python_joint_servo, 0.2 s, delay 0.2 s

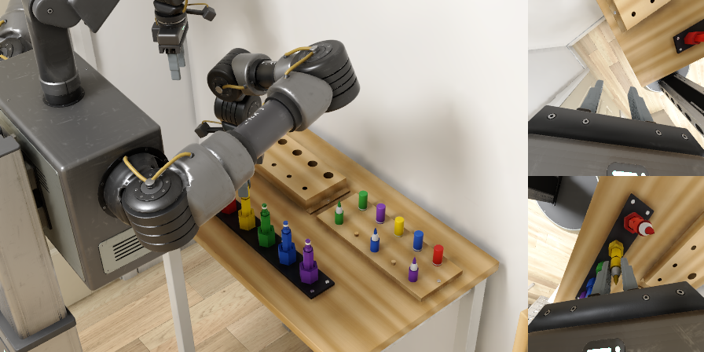R joints 101 -4 -108 110 -69 4 68, 396 9 115, 0 0 -100, 71 71 0, 18. L joints 124 48 -120 121 -75 16 117, 450 336 231, 1 0 -100, -68 -73 0, 45. Torso joints 716. Base. Camera -373 -1194 1316, 44 64 -64, 80 -59 -5
right.servo_j([1.757, -0.064, -1.884, 1.919, -1.205, 0.069, 1.179])
right.gripper.move(0.018)
left.servo_j([2.158, 0.839, -2.089, 2.116, -1.313, 0.288, 2.036])
left.gripper.move(0.045)
torso.move(0.716)
base.move(0.000, 0.000, 0.000)

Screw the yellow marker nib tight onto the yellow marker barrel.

right.servo_j([1.744, -0.058, -1.873, 1.915, -1.218, 0.064, 2.152])
right.gripper.move(0.011)
left.servo_j([2.158, 0.837, -2.089, 2.113, -1.313, 0.289, 2.036])
